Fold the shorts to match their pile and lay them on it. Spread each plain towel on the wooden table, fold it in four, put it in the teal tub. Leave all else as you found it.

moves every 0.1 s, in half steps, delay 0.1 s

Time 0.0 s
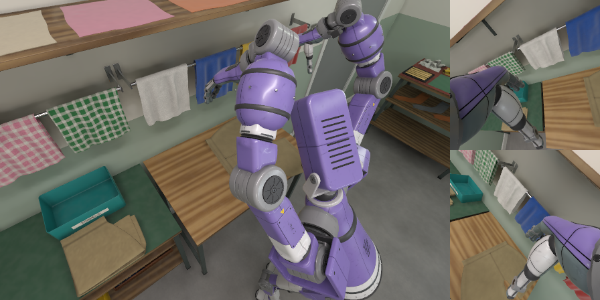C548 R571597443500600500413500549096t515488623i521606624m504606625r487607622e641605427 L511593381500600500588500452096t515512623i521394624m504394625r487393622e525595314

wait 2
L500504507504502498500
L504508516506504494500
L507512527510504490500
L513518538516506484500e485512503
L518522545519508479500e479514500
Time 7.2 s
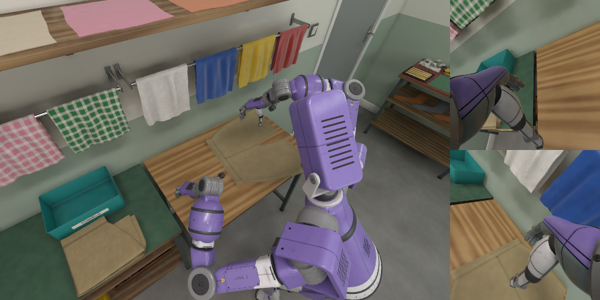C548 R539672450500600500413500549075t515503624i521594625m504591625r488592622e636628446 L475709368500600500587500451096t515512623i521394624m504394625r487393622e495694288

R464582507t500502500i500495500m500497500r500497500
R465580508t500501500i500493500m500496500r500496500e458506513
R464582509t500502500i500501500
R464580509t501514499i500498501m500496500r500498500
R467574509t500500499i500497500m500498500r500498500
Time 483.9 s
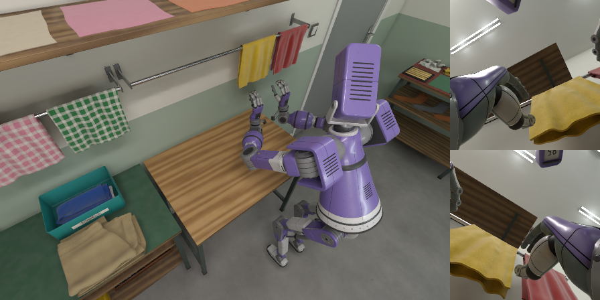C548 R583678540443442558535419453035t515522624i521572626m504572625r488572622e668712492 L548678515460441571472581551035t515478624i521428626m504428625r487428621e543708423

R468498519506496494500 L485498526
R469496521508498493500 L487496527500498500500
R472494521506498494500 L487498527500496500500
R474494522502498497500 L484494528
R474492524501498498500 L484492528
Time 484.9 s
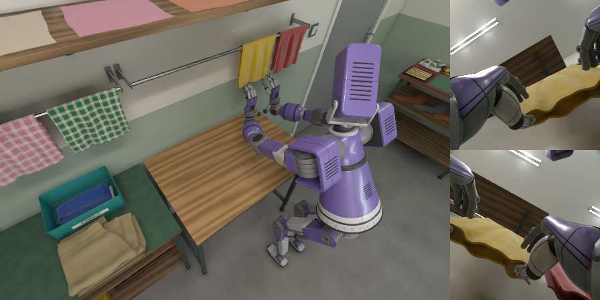C548 R569675551438441552533420449035t515522624i521572626m504572625r488572622e647703497 L540675528459440569469580551035t515478624i521428626m504428625r487428621e555700438

R497498501
L500500500
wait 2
R500498500 L500496500
R499494502 L499492502
R499488502 L496486502
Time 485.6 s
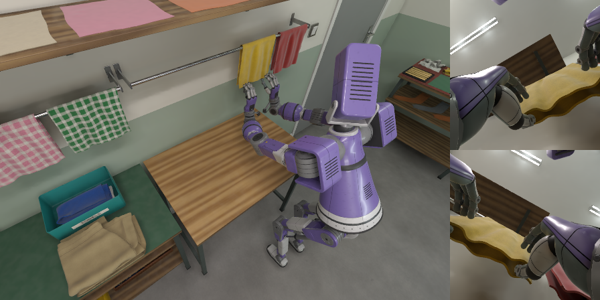C548 R569674551438442552533420450035t515522624i521572626m504572625r488572622e646702497 L540675528459440569470580551035t515478624i521428626m504428625r487428621e555699439

R499484502 L496482502502500501500
R498480503 L496480502
R497478505 L496478502
R496476507 L494476503
R496476507 L493474505
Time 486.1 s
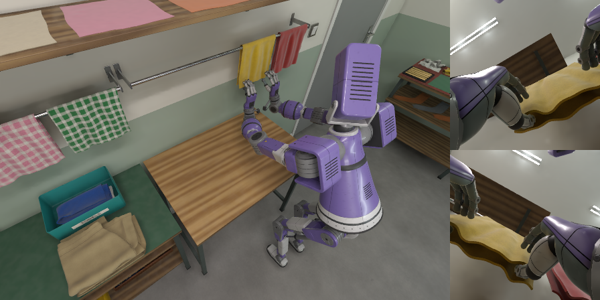C548 R568670552438442552533420450035t515522624i521572626m504572625r488572622e647701498 L539670529459440568469580552035t515478624i521428626m504428625r487428621e553697439

R498478508 L493476505
R500480507 L492482502
R504486505 L489488496
R507492504 L489492491
R507496504 L489496491
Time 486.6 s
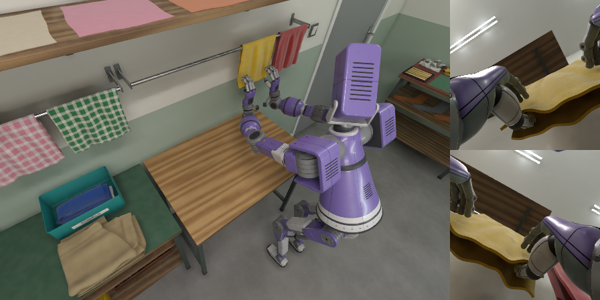C548 R568664554438442552533420450035t515522624i521572626m504572625r488572622e647699499 L536664530459440569469580552035t515478624i521428626m504428625r487428621e550695438

R505498503 L492498493
R503500502 L496500495
L498500499
hold
hold
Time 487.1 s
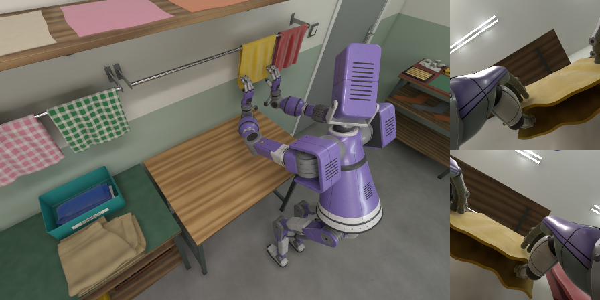C548 R569664554438442552533420450035t515522624i521572626m504572625r488572622e648699500 L535664528459440569469580552035t515478624i521428626m504428625r487428621e548696436

hold
hold
hold
hold
hold
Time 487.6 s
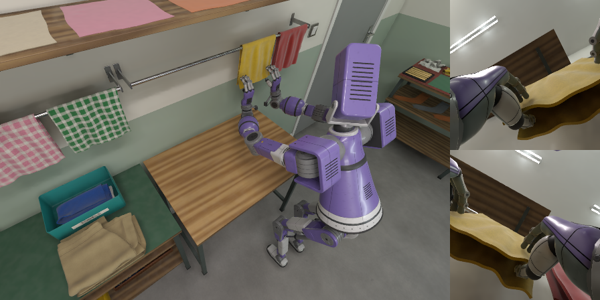C548 R569664554438442552533420450035t515522624i521572626m504572625r488572622e648699500 L535664528459440569469580552035t515478624i521428626m504428625r487428621e548696437

hold
hold
Rt500502500i500497500m500498500r500497500 L500502500t500498500i500503500m500503500r500502500
R500502500t500505499i500496499r500493500 L499504502t501493499i500504499m500502499r500506500
R499504502t501517497i500490498m500495499 L499504502t500498500i500503500m500502500r500502500
